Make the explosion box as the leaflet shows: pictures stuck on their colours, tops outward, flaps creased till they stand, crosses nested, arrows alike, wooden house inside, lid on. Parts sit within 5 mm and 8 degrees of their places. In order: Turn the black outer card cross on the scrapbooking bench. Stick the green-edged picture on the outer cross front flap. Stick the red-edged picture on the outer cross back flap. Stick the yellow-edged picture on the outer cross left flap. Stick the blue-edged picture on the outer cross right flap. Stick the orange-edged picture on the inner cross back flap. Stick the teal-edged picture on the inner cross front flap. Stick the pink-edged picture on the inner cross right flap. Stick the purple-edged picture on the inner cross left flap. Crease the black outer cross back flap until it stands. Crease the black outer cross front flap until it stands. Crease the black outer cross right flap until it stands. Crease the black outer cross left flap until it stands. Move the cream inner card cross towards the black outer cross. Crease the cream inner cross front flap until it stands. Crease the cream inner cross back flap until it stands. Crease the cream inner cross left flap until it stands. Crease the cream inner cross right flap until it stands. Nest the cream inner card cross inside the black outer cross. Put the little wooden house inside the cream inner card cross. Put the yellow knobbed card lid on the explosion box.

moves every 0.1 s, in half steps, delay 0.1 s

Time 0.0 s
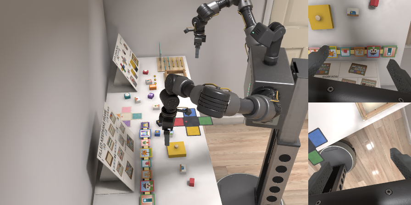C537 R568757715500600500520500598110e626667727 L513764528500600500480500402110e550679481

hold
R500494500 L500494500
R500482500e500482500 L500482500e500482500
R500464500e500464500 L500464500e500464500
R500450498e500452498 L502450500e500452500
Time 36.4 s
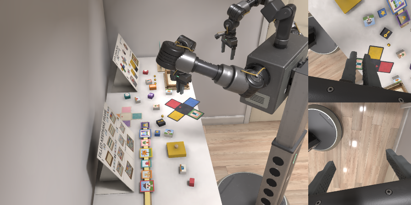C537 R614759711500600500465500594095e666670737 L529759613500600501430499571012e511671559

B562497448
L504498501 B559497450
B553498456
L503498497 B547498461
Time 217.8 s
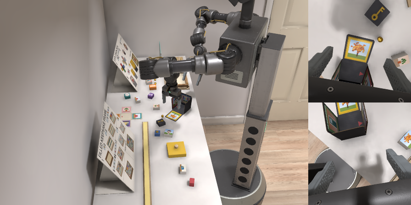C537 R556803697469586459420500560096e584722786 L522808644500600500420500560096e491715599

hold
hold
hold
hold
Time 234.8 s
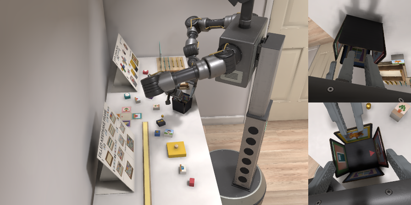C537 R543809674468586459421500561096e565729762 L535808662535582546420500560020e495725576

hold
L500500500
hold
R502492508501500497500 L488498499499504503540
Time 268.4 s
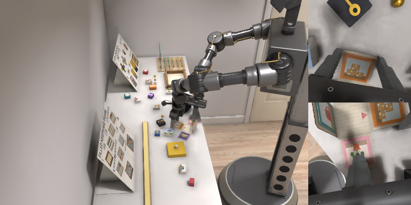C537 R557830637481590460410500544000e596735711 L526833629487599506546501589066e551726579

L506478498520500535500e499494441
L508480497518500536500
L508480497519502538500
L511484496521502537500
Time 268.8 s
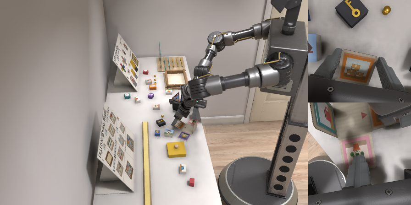C537 R557830637481590460410500544000e596735711 L527828629462591519546501589066e551724567

L509484495520500533500e517538437
L506490494511498521500e516536452
Le509520476
hold
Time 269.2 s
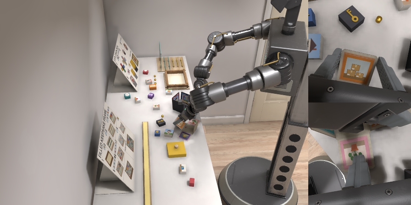C537 R557830637481590461410500544000e596735711 L529825628444577529546500589066e553730556

hold
hold
hold
hold
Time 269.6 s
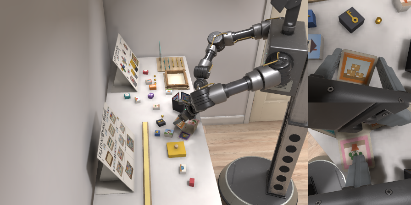C537 R557830637481590460410500544000e596735711 L529825628443577529546501589066e554731555

L500500500500500500511
hold
hold
hold
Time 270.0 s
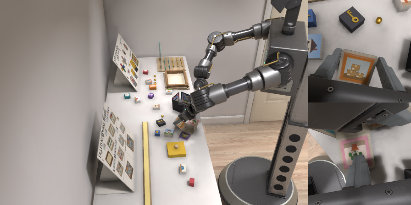C537 R557830637481590461410500544000e596735711 L529825628443577529546500589066e554731555

hold
L496500501496502493500
L491500503492502482500
L481500506483500470500
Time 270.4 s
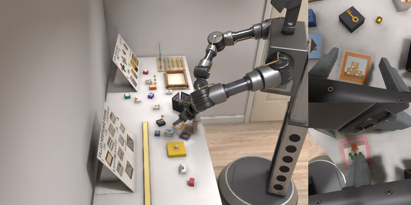C537 R557830637481590461410500544000e596735711 L529825628444578529546501589077e553731555

L477498506478500461500
L474496505474500454500
L473494503473498450500
L476494504474498454500
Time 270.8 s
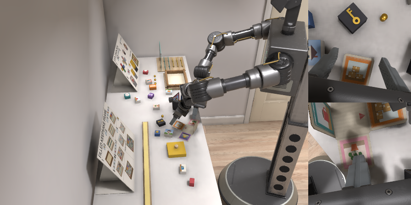C537 R557830637481590461410500544000e596735711 L525825629463591520547500588077e551725565

L479492505478500459500
L486494503483500470500
L491494503489500479500
hold
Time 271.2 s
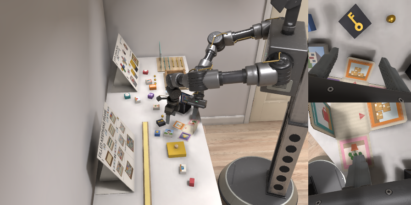C537 R557830637481590460410500544000e596735711 L520824629495600502547500588077e551723583

hold
hold
hold
R502504499500502500500 L500520500500500500460
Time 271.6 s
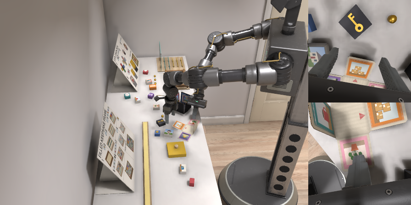C537 R557830637481590461410500544000e596735711 L519823629500600500547500588077e552723588

R503508497500504500500 L499540498500500500460
R505510496500504500500 L500552500500502500460
R505508496500504500500 L499546498
L500528500500500500460
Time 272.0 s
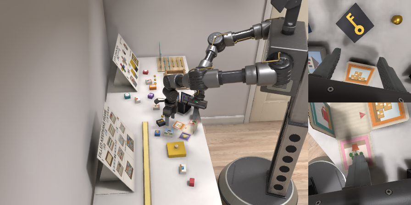C537 R558832636480590461411500546000e596737711 L519830629500600500547500588062e553728590

R502500499500502500500 L500510500500500500472
hold
R500500500 L502500499
L507498496
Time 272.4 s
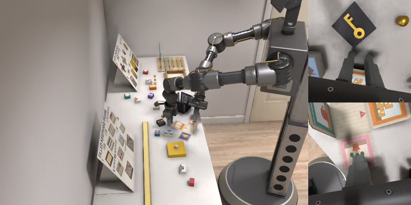C537 R558832636479590461412500547000e596737711 L519834629500600500547500588020e554731592

R500502500 L513498494
R500508500 L511500494
R500512500 L508496497
R500510500 L509480495
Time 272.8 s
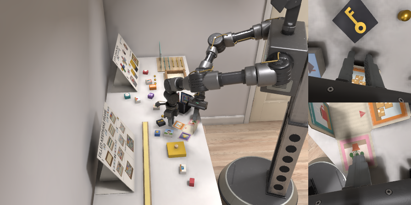C537 R558833636479590461412500547000e596738710 L521834628500600500547500588019e553730589

L513464494
L519458487e486460465
L526460485
L541470478
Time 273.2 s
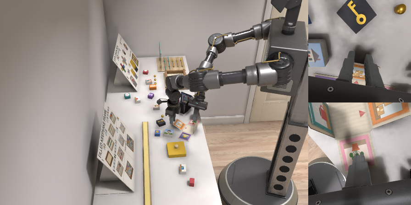C537 R558833636479590461412500547000e597738710 L523827627500600500547500588019e551725584

L552480472
L554484471
L546484474
L544494475
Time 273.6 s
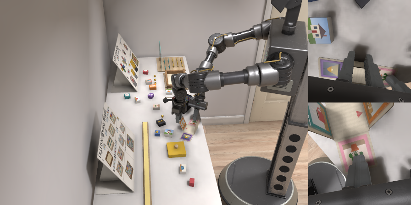C537 R558833636479590461412500547000e597738710 L533822622500600500547500588020e550720573

L546506474
L547518476
L539526478
L530530483
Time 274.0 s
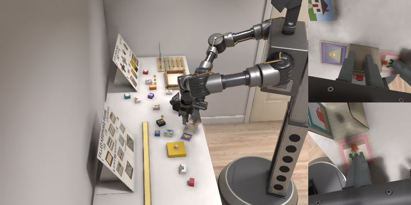C537 R558833636479590461412500547000e597738710 L542822617500600500547500588019e550721566

L519528487
L512522492
L505514496
L502506499
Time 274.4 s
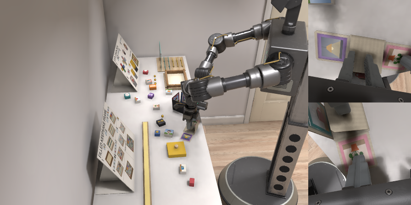C537 R558833636479590461412500547000e597738710 L548828614500600500547500588020e551725564

hold
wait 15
L498502501
hold
hold
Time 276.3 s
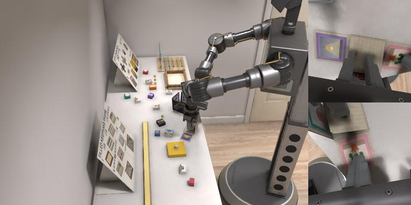C537 R558833636479590461412500547000e597738710 L548828614500600500547500588019e551725564

hold
L507502496500492500500
L513502494500486500500
L511500494
L503500497500496500500
